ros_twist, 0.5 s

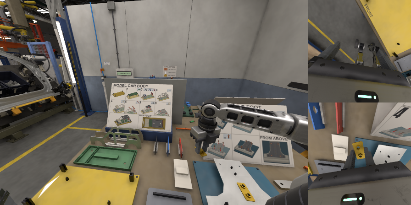R 304 -424 104, 1 0 -100, -30 -95 0, 27. L 370 200 168, 0 0 -100, 0 -100 0, 110. Base. Head -33 22. Camera 118 -50 479, 78 -50 -37, -54 -84 0

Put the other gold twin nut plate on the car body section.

right_twist: {linear: {x: -0.191, y: -0.119, z: -0.014}, angular: {x: 0.00, y: -0.01, z: -0.65}}
right_gripper: {position: 0.000}
left_twist: {linear: {x: 0.000, y: 0.000, z: 0.000}, angular: {x: 0.00, y: 0.00, z: 0.00}}
left_gripper: {position: 0.110}
cmd_vel: {linear: {x: 0.000, y: 0.000}, angular: {z: 0.000}}
head: {pan: 0.00, tilt: 0.00}
